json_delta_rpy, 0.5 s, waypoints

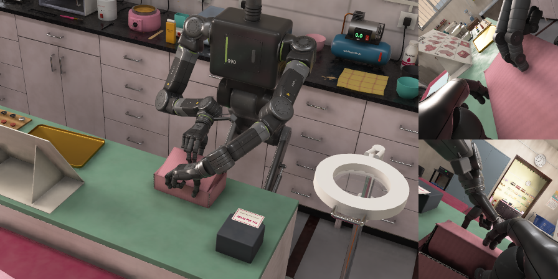R 490 14 897, 52 13 -84, 85 -2 52, 39, tips 15 20 125, 23 73 125, 6 75 125, -10 40 66, -21 39 60. L 611 27 856, 1 -17 -99, -4 98 -17, 71, tips 16 -4 124, 25 -90 125, 6 -89 125, -10 -41 66, -21 -39 60. Camera 1910 685 2005, -77 -34 -54, -43 90 5

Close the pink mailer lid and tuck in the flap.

{"right": {"position": {"x": -13.0, "y": -0.8, "z": -12.6}, "rotation": {"roll": 0.2, "pitch": 15.9, "yaw": -0.1}, "grip": 0.35, "thumb": {"thumb_x": -1.5, "thumb_y": 3.3, "thumb_z": -0.6}, "index": {"index_x": 1.0, "index_y": 0.0, "index_z": 0.0}, "middle": {"middle_x": -0.2, "middle_y": -3.9, "middle_z": -0.6}, "ring": {"ring_x": -0.1, "ring_y": 0.0, "ring_z": -0.2}, "little": {"little_x": 0.3, "little_y": 0.1, "little_z": 0.0}}, "left": {"position": {"x": -0.8, "y": -0.4, "z": -0.4}, "rotation": {"roll": -0.1, "pitch": 0.0, "yaw": -0.3}, "thumb": {"thumb_x": -0.1, "thumb_y": 0.4, "thumb_z": 0.0}, "index": {"index_x": 0.6, "index_y": -0.2, "index_z": 0.5}, "middle": {"middle_x": 0.1, "middle_y": -0.2, "middle_z": 0.0}, "ring": {"ring_x": 0.0, "ring_y": 0.0, "ring_z": 0.2}, "little": {"little_x": 0.5, "little_y": 0.0, "little_z": -0.9}}}
